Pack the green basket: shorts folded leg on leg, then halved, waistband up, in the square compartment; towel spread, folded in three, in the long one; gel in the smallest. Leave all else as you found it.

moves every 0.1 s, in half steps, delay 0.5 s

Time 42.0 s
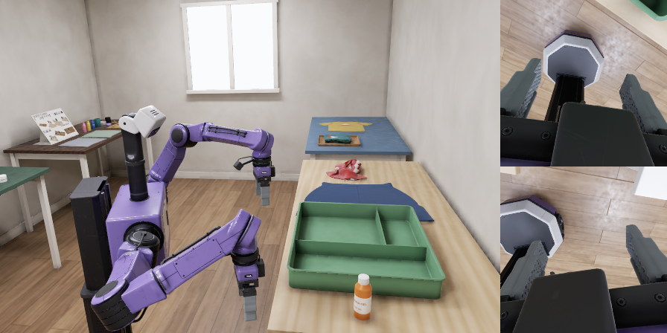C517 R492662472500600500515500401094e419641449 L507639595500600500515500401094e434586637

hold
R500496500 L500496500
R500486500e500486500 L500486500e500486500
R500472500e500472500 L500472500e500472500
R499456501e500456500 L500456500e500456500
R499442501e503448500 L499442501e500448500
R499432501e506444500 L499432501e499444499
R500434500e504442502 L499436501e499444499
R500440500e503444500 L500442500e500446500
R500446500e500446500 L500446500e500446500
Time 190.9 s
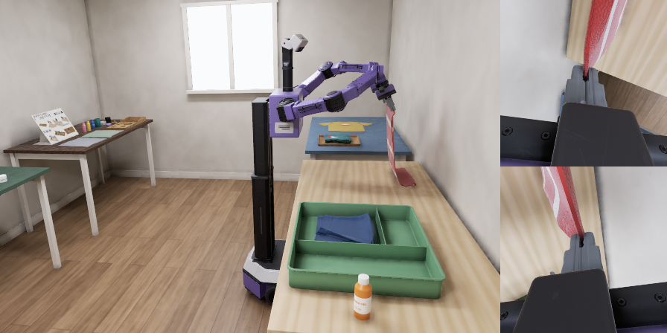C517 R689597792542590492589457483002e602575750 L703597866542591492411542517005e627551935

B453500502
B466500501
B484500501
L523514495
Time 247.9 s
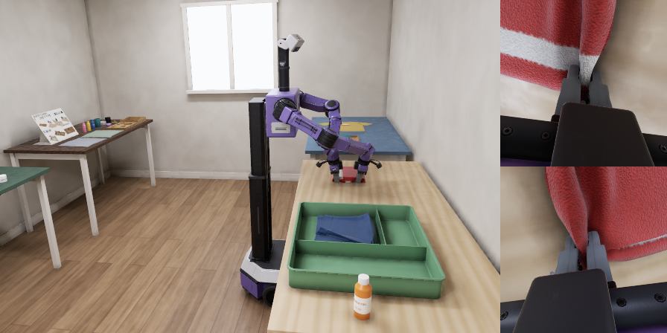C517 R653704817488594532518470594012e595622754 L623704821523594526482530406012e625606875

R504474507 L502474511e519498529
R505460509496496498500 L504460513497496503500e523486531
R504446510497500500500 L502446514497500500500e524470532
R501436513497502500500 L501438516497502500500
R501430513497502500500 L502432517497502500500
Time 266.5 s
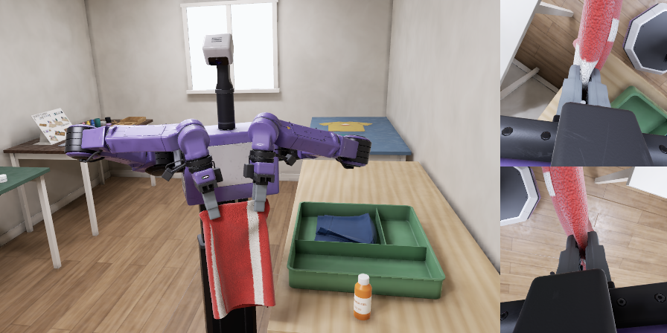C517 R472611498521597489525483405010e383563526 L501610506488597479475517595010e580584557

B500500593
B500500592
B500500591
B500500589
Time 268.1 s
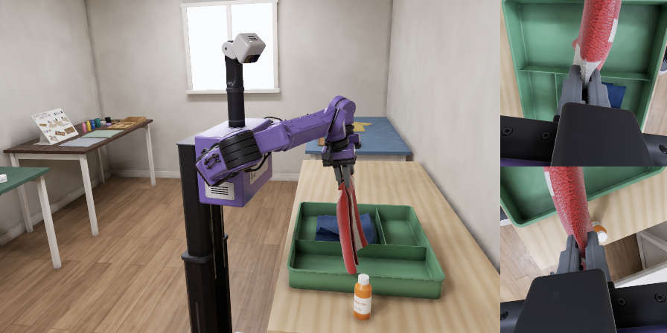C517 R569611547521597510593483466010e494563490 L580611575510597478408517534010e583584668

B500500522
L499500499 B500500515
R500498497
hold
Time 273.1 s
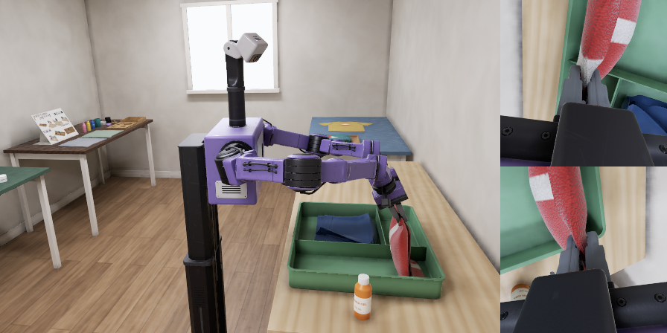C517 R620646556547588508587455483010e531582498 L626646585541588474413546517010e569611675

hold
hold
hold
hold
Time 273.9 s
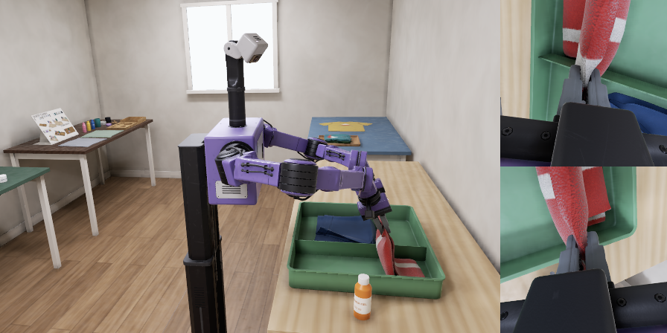C517 R608657558543590509590459482010e528584495 L614657587537590475411541518010e568616680

R463530507500500503500 L464530508500502506500
R451538509500500506500 L453538511e489522518
R444548510501500507500e491520490 L444546510501500507500e486528521
R442552510501500507500e491522490 L440552512501500507500
R442554510501500507500e489524488 L443554512501500507500
R440554512501500507500 L442554510501500507500
R440554512501500507500 L440554512501500507500e488528516
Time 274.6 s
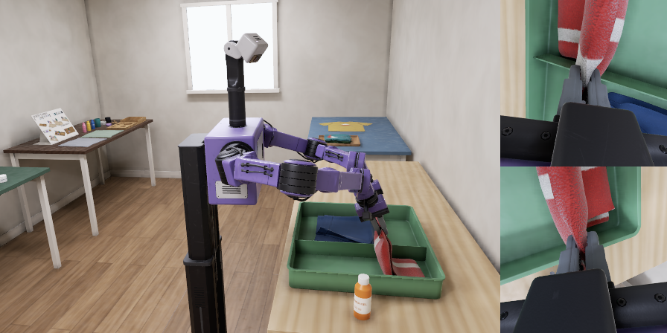C517 R605659559543590509590459482010e527584495 L611659588535590475410540518010e568616682

R440554512501500507500 L440554512501500507500e488528516
R442552510501500507500 L440554512501500507500e487530515
R440552512501500507500 L443552512501500507500e484526512
R440554512501500507500 L443552512501500507500e482526513
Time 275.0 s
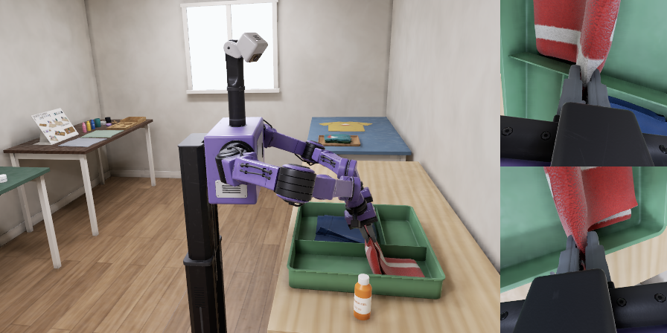C517 R596667560540591510591462482010e526588493 L602667590532591475409537518010e565621685

R443554512501500507500 L443554512501500507500e483526511
R444552510501500507500 L443554512503500506500e483526511
R444552510501500507500 L446554512503500506500e483524508
R449552509501500507500 L447552511501500507500e483524508
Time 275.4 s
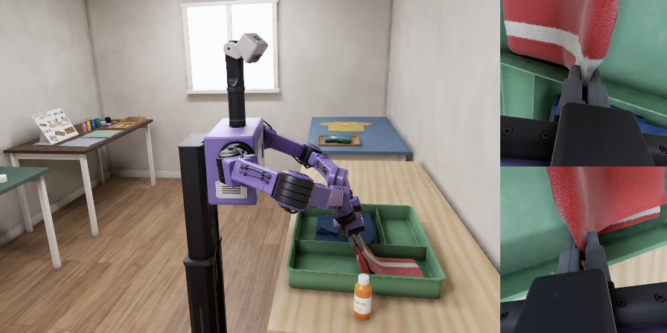C517 R586676562536593510592466482010e524592492 L592676592529593476408534518010e563625688

R450552511501500507500 L451550509501500507500e483522508
R454548509501500507500 L454548509501500507500e484522506
R459544508501500507500 L459544508501500507500e484518504
R463538507501500507500 L463540507501500507500e487516504
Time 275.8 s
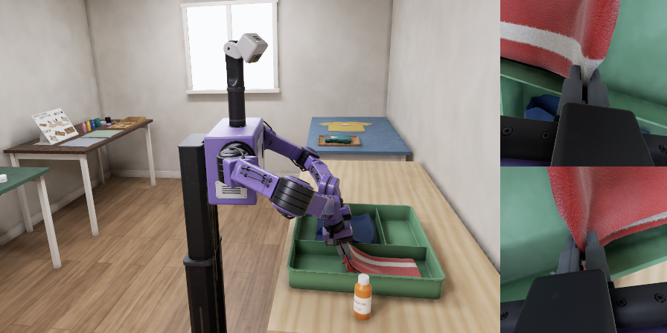C517 R576685564533594511593469482010e524596492 L582685593526594476407531519010e560630690

R467534506501500507500 L467532506501500507500e489514502
R474526505 L474526505
R480520505 L480518505
R489510502 L487512504
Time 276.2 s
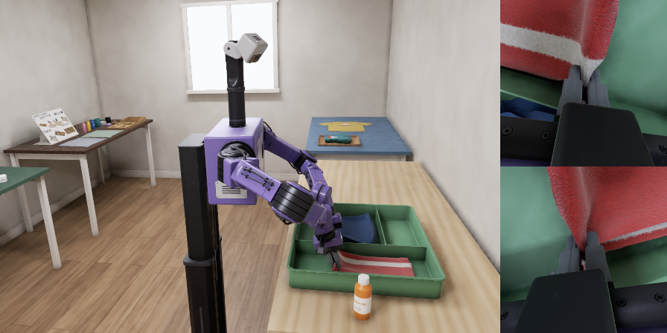C517 R568694566530595511594473481010e524600492 L574694595523595477406527519010e557634691

hold
R497502500
L500502500501500501500
hold
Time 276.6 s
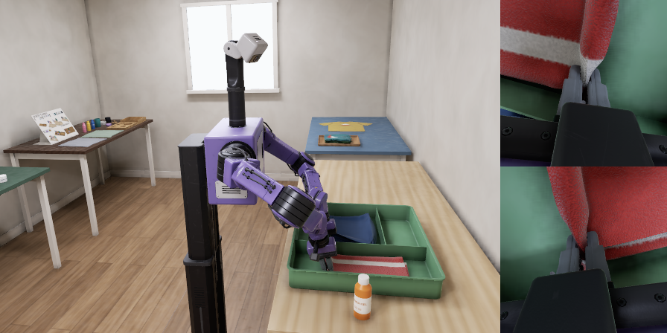C517 R563700567526596512595476481010e524603493 L568700596519595477405524519010e555636692

hold
R500500500501500501510 L500500500501500501510
R497502500
R496502498503500503522 L497500500503500503519
R490502501501500507500 L493500501503500506500
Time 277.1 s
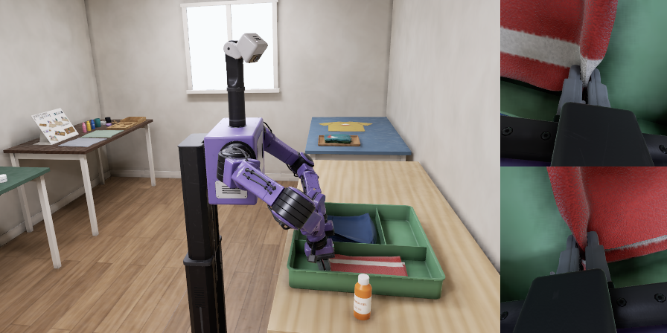C517 R561701568526596512595476481010e524604493 L567701597519595477405524519010e554637692

R486500502501500510534 L487500501502500509512
R484500504502500511500 L484500504502500511500
R484500504502500511512 L484500504502500511512
R484502504502500511500 L483500505502500511500
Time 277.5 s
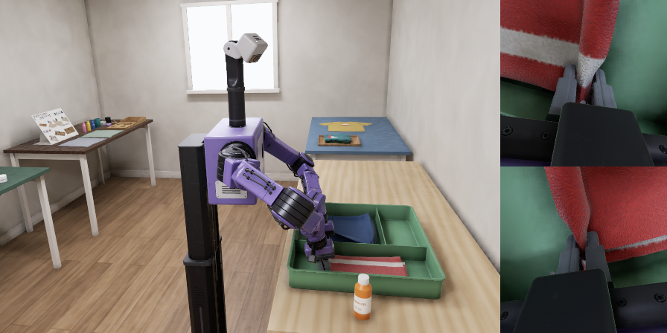C517 R561701568526596512595476481010e524604493 L567701597519596478405523519020e555637692

R481502503502500511510 L481502503502500511510
R481500503502500511500 L483500502502500511500
R484500504502500511500 L484500504502500511500e497504500
R487496504502500511500 L487496504501500510500
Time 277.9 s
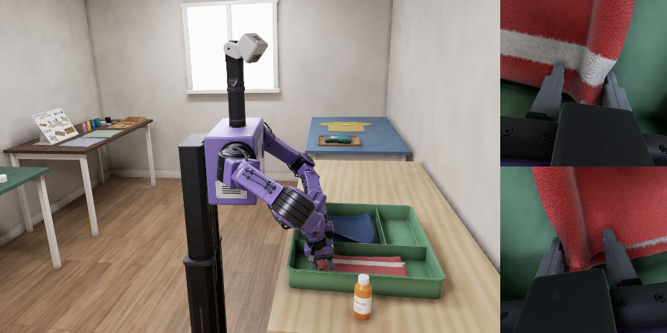C517 R559701568522597513596481481044e524604493 L565701597515597479404519520044e555636691

R489494502501500510500 L489494502502500509500
R490484501501500507500 L489486502501500507500
R490478501500500506500 L490478501501500507500
R493468501500500506500 L493468501501500507500
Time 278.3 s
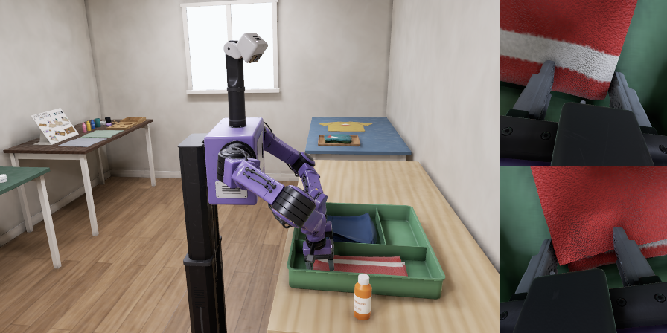C517 R556701568516598515597487480066e524603493 L562701597508598481403512520066e555636691

R494466503500500506500 L496464501
R497472503501500504500 L497472500501500504500
hold
hold
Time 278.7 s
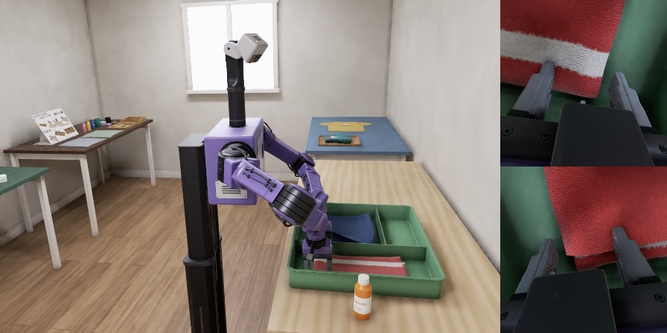C517 R554700569510598516598493480066e525602493 L560700598503598482402507520066e555636691

hold
hold
R500484500500500500528 L500486503500500500528e499500501
R500464497500500503500 L500468503e504492502
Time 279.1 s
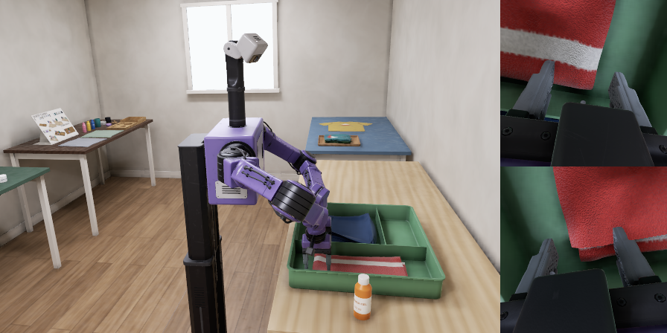C517 R553695569507598516598496480066e524599492 L559695598500598482402504520066e557633691

R502436496 L501442504501498501500e513478502
R502418493498500504500 L504426504503498503500e521466499
R505408490497500506500 L507416505e526458498
R506408489 L508416506506500503500e527454500
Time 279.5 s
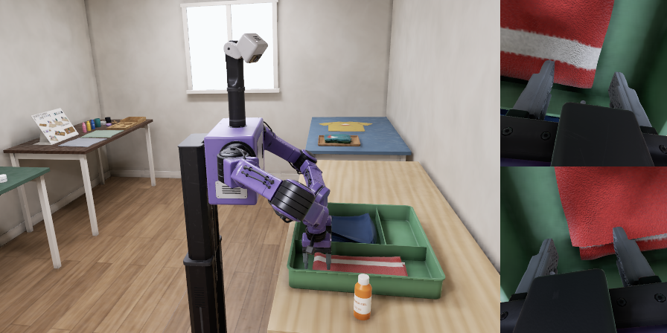C517 R553695569507598516598496480066e524598492 L559695598499598483402503520066e557633691

R508414485496500504500 L511418509e526452498
R511420479496500504500 L514418512504500502500e523452498
R514424471494500503500 L516422515504500502500e521450505
R519424461494500503500 L519424521506500500500e518450508
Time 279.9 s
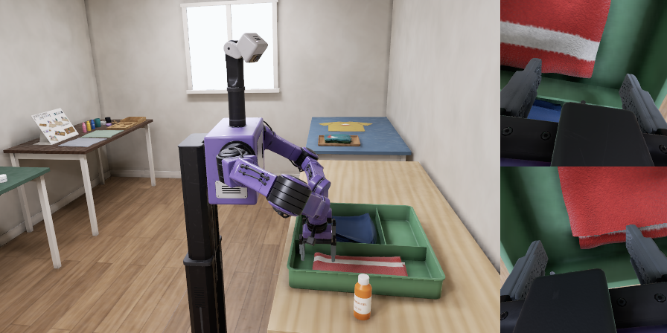C517 R553684568505599516598498480094e521594490 L559685599499599483402502519094e559630692

R522426447493500501500 L524426527507500499500e516448515
R525428436491500502500 L528428534e512448519
R530434426491500502500 L534428540507500499500e509448527
R532442419491500502500 L538430544
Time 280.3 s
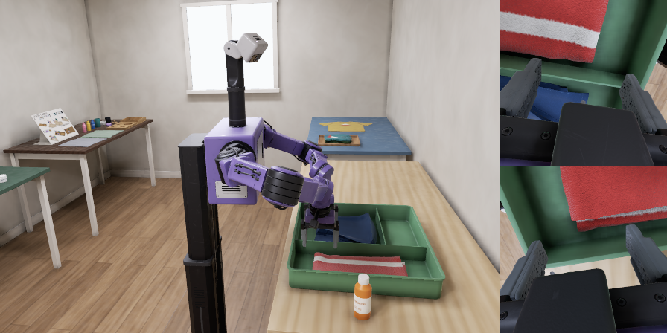C517 R555670565503599514598500480094e517587488 L561671600498599486402501519094e563623692

R535456417493500501500 L542434548507500499500
R535470417493500501500 L546436550507500499500
R536484418493500501500 L547440549507500499500e497454530
R536494418493500501500 L548442546507500499500e496460525
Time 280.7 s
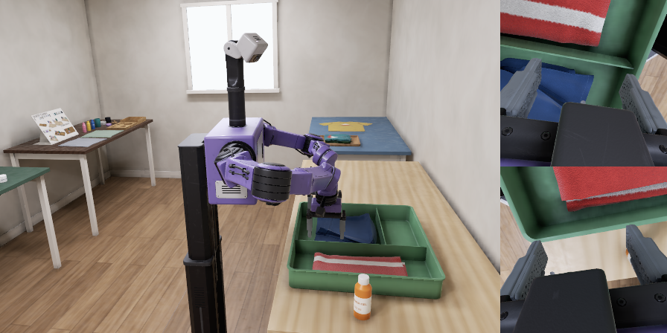C517 R558657556502599510598500480094e510583485 L565659605498599489402501519094e566614694

R537498417493500501500 L551446543507500499500e496466520
R539500415493500501500 L555448539507500499500e500464508
R539500412 L561452537507500499500e500466508
R539500415494500500500 L564454534507500499500e501468501
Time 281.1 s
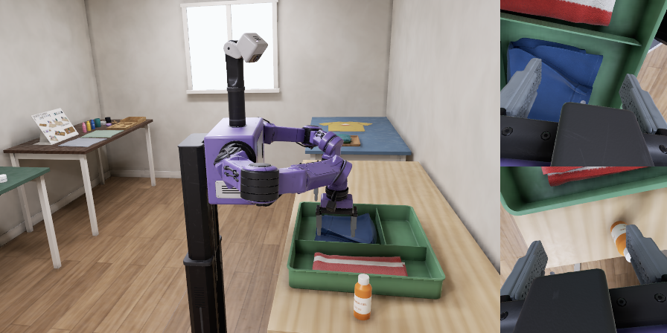C517 R564650543501600506598500480094e503583483 L572648613499600492402501519094e566605699

R534500425496500501500 L558462531507500499500
R527500440496500501500 L546472523
R516500464 L529484514
L514494506501500499500
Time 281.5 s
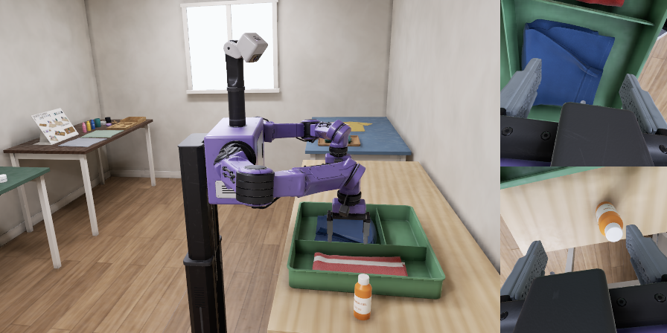C517 R570650529500600503598500481094e500584482 L581639620500600496402500519094e566599703

R502500496
hold
hold
R503510503499500499490
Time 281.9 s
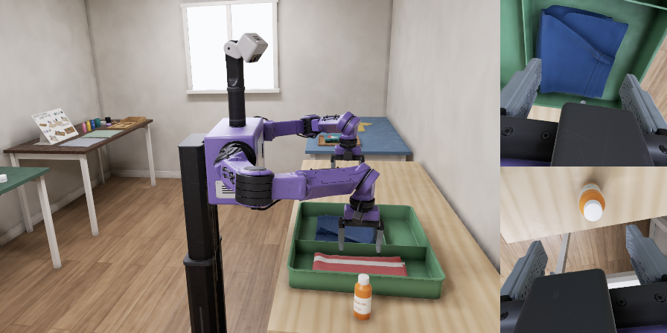C517 R575650516500600501598501481094e500584482 L590632624500600499402500519094e566594703

R507524505
R510544507
R510556507
R510566507
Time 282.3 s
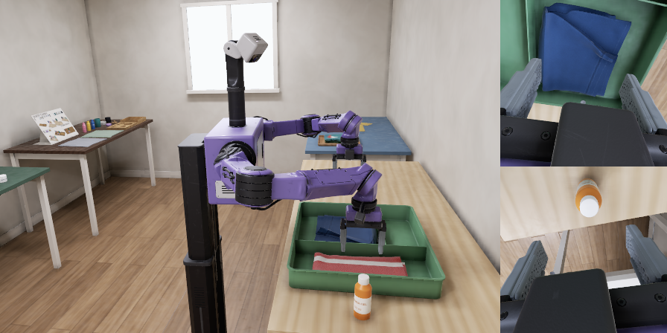C517 R576650515500600500598500481094e500584482 L591632625500600500402500519094e566594703

R508568506e520518504
R507570505
R503568503
R501570501
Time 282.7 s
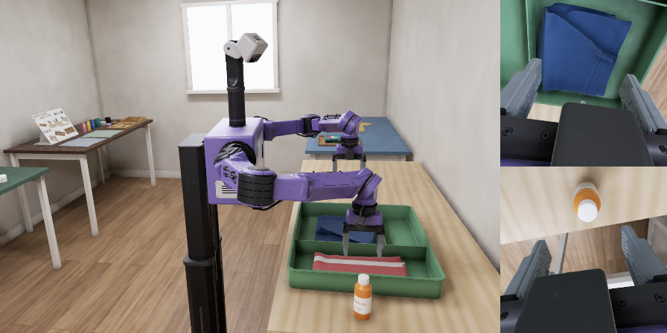C517 R577654516500600500598500481084e501584482 L591632625501600500402501519094e566594703

R500570500
R500570500
R501568501
R501570501
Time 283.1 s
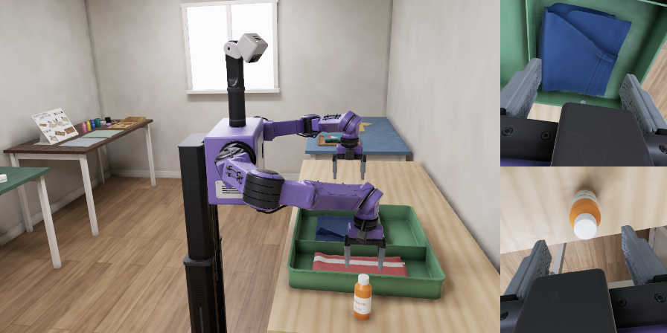C517 R578666517500600500598500481084e505587483 L591632625500600500402501519094e566594703

R500568500
R500558500
R500544500
R500528500
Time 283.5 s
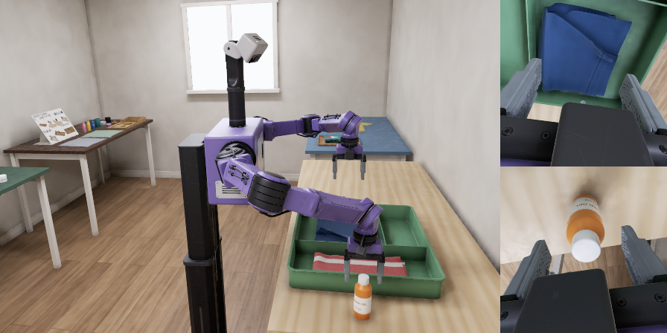C517 R579677517500600500598500481084e508589484 L591632625501600500402501519094e566594703

hold
hold
hold
hold
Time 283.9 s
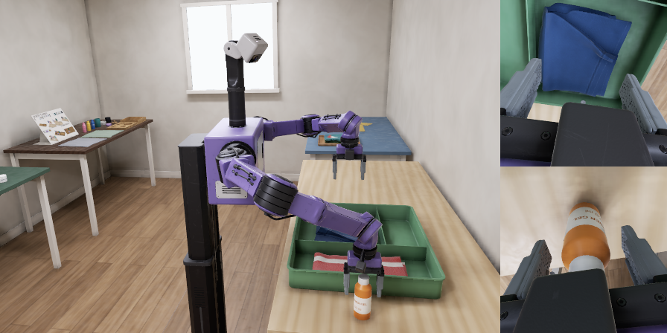C517 R579688517500600500598500481084e512592486 L591632625500600500402501519094e566594703

R500498500500500500496
hold
R499498501500500500496
R499500501500500500496
R500500500500500500496
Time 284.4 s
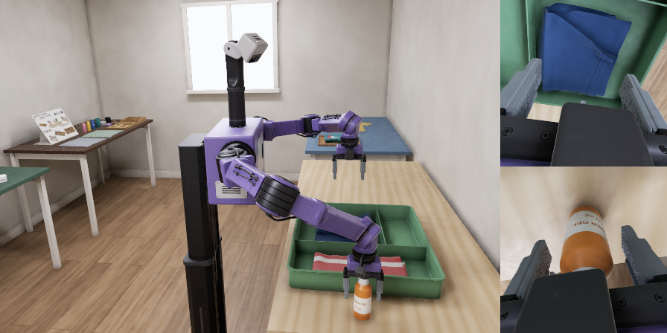C517 R579691517500600500598500481084e514593486 L591632625500600500402500519094e566594703

R500500500500500500496
R500500500500500500496
R500500500500500500496
R500500500500500500496
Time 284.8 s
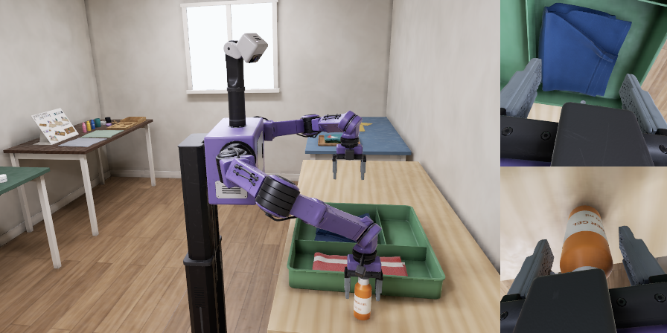C517 R579691517500600500598500481076e514593486 L591632625500600500402500519094e566594703

R500500500500500500496
R500500500500500500496
R500500500500500500496
R500500500500500500496
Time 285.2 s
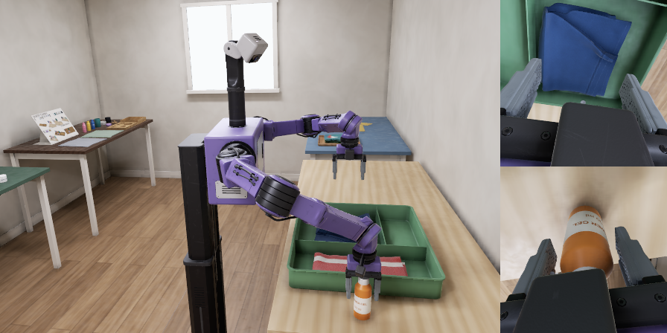C517 R579691517500600500598500481070e514593486 L591632625500600500402500519094e566594703

R500500500500500500496
R500500500500500500496
R500500500500500500496
R499498501500500500496
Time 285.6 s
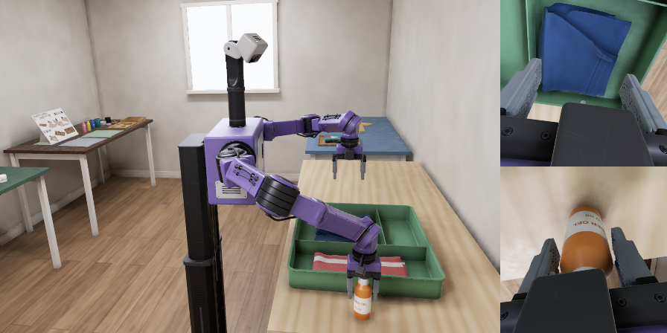C517 R579691517500600500598500481060e514593486 L591632625500600500402500519094e566594703

R499498501500500500496
R499498501499500499496
hold
R500500500500500500496
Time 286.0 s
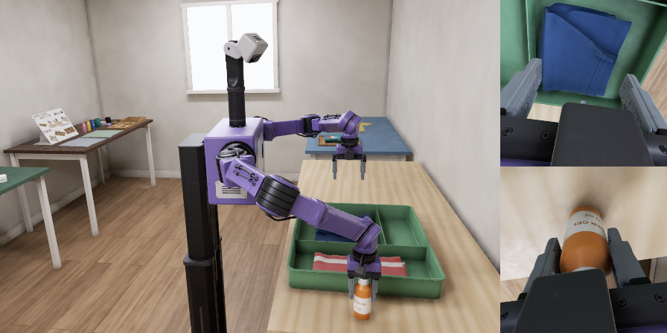C517 R579691517500600500598500481052e514593486 L591632625500600500402500519094e566594703

hold
hold
R500500500500500500505
hold
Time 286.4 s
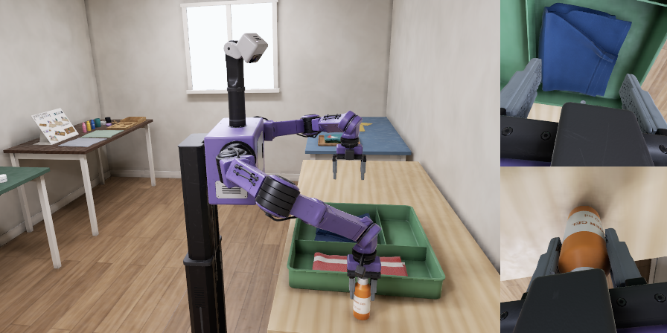C517 R579691517500600500598500481049e514593486 L591632625500600500402500519094e566594703

hold
R500480500e490500495
R500460500e482494492
R501430501500502500500e474486489
R501410501
R503402503500502500500
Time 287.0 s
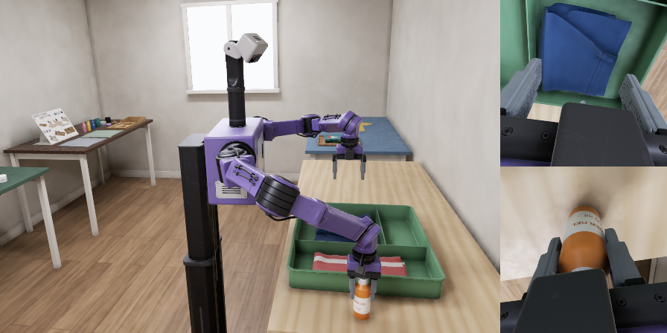C517 R579691517500600500598500481048e514593486 L591632625500600500402500519094e566594703

R504408504500502500500
R507418507500502500500
R512428510500504500500
R522434526500508500500
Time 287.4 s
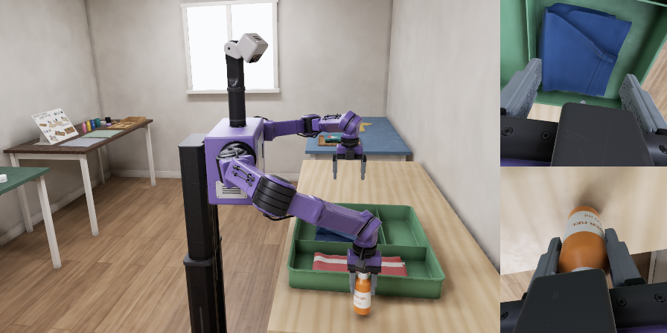C517 R579686517500600500598500480048e511592485 L592632625500600500402500519094e566594703

R535440544500510500500
R548446564500512500500
R556454576500514500500e571470538
R557466580500516500500e577478546
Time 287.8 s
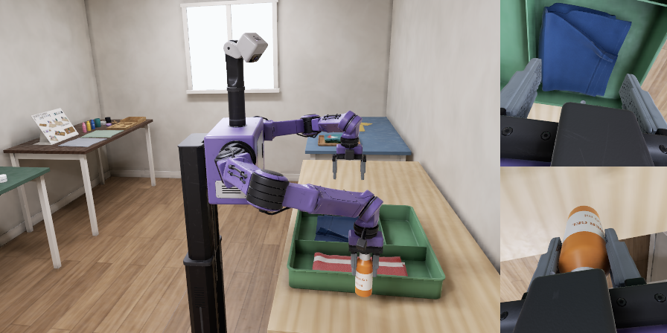C517 R580669518501600500598499479048e507588484 L591632625500600500402500519094e566594703

R555478580500516500500
R550488579500514500500
R549494577501514499500
R548498576501514499500
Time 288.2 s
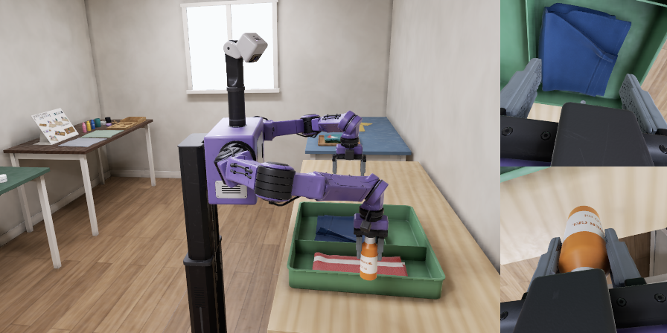C517 R586659525500600500596499473048e512583486 L591632625501600500402501519094e566594703

R548498576501514499500
R548498578500512500500e558498560
R549498580500512500500e557502565
R548498581500512500500e554504567
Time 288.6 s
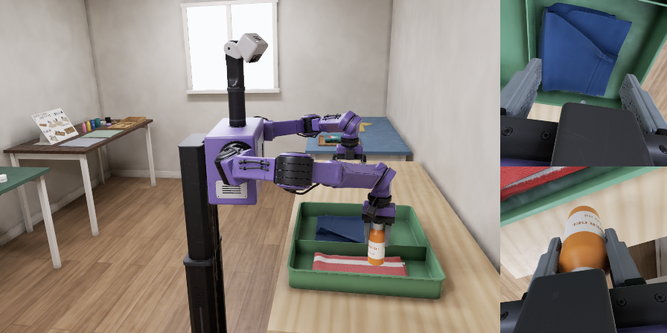C517 R595656538500600499594500465048e525579494 L592632625500600500402500519094e566594703

R548500581500514497500e552504572
R546498583500514497500e549504574
R545500581500514500500e545506578
R538498571500512500500e537508569
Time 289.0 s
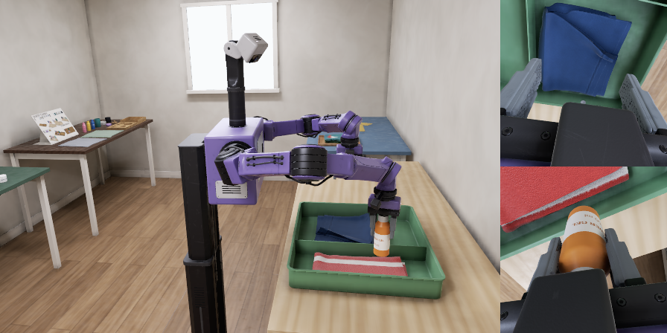C517 R603655551500600500591500458048e535577504 L592632625501600500402501519094e566594703

R530498556
R518498535500504497500
hold
hold
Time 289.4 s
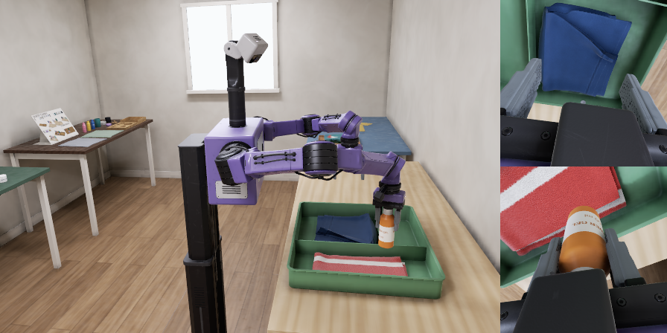C517 R611656565500600500587500451048e545578516 L592632625500600500402501519094e566594703

hold
hold
hold
B502500504
